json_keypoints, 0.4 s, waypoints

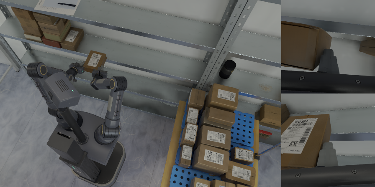R 535 99 1089, 90 27 -34, 27 -96 -6, 0. L 517 255 1090, 94 -8 -34, 6 100 -6, 0. Base. Camera -358 -553 2583, 46 16 -87, 37 -93 2
{"right": {"points": [426.5, 66.3, 1129.4, 531.8, 108.7, 1089.2, 537.2, 89.4, 1088.0]}, "left": {"points": [404.2, 264.5, 1130.6, 517.3, 265.1, 1089.0, 516.0, 245.1, 1090.3]}, "base": [0.0, 0.0, 0.000]}

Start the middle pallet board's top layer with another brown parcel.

{"right": {"points": [420.4, 71.2, 1132.5, 524.8, 116.9, 1093.2, 530.9, 96.8, 1091.8]}, "left": {"points": [401.0, 257.9, 1132.9, 514.3, 255.6, 1092.1, 512.5, 235.3, 1093.4]}, "base": [-42.9, -4.9, 0.000]}
